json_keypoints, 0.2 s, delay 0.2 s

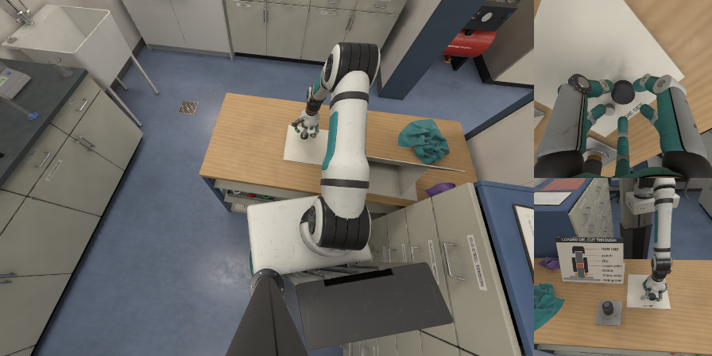R 628 -132 61, 0 0 -100, 87 -49 0, 58, tips 0 -37 147, 35 -12 147, 22 30 147, -22 30 146, -35 -12 147. Base. Camera 2 177 934, 40 -6 -92, -15 -99 0
{"arm": {"points": [628.0, -132.2, 181.1, 594.4, -113.2, 61.0, 662.2, -151.4, 61.2], "thumb": [0.0, -36.7, 146.8], "index": [35.4, -11.8, 146.7], "middle": [21.7, 29.9, 146.7], "ring": [-22.0, 29.9, 146.4], "little": [-35.2, -11.6, 146.7]}, "base": [0.0, 0.0, 0.000]}

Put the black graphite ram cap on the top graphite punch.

{"arm": {"points": [628.5, -134.3, 156.5, 593.9, -116.9, 36.5, 663.4, -151.8, 36.6], "thumb": [0.0, -36.0, 146.8], "index": [35.5, -11.8, 146.6], "middle": [21.4, 29.4, 146.4], "ring": [-21.6, 29.6, 146.4], "little": [-34.6, -11.1, 146.7]}, "base": [-0.1, 0.0, 0.000]}
